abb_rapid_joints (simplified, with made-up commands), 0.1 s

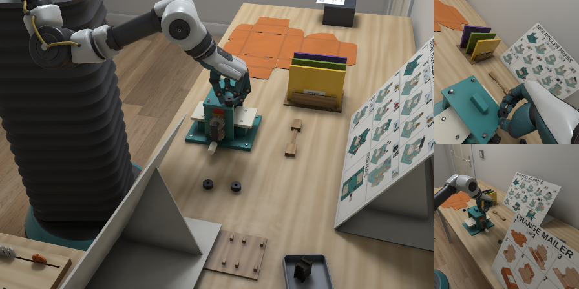R joints 20 31 93 33 -75 -2, 532 -404 136, 0 0 -100, 100 6 0, 14, tips 14 30 124, 24 60 126, 6 59 125, -9 40 59, -21 40 53. Torso joints 428. Base. Camera 522 -1341 720, -2 79 -61, 100 1 -1
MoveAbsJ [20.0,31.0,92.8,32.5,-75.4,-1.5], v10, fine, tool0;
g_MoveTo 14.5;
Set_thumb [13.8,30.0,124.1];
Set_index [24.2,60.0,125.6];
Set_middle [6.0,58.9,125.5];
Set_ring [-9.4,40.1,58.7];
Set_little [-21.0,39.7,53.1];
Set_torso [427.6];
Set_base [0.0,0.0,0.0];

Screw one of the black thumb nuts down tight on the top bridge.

MoveAbsJ [20.4,22.2,93.3,7.6,-79.2,22.8], v1000, fine, tool0;
g_MoveTo 0.0;
Set_thumb [17.0,47.2,118.6];
Set_index [22.0,49.2,121.8];
Set_middle [6.1,49.6,121.3];
Set_ring [-10.4,41.1,56.7];
Set_little [-21.0,40.7,51.2];
Set_base [0.0,-0.2,0.0];
